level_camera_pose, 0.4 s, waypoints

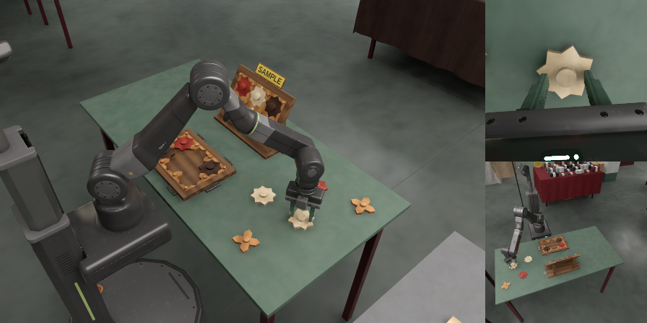R 190 1033 876, 0 100 0, 93 0 -37, 50. Base. Camera 1061, 0 67 74, 100 0 0
R547758469500600500593500463050 B500500500

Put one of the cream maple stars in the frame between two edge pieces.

R548759469
